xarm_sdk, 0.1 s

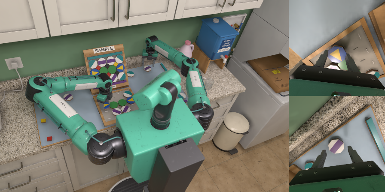R 797 -336 61, -1 1 -100, -42 -91 0, 68. L 520 93 60, 0 0 -100, 71 -71 0, 55. Base. Camera -412 373 1207, 59 -35 -73, -41 -91 11
right.set_servo_cartesian([796.9, -336.3, 60.8, -179.9, 0.5, -25.0])
right.set_gripper_position(526)
left.set_servo_cartesian([520.2, 93.3, 59.6, -179.9, 0.1, 45.1])
left.set_gripper_position(425)
base.move(0.0, 0.0, 0.0)

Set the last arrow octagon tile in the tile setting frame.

right.set_servo_cartesian([798.8, -337.9, 55.5, -179.9, 0.1, -26.0])
left.set_servo_cartesian([520.0, 93.0, 59.9, -179.9, 0.1, 45.0])
left.set_gripper_position(356)
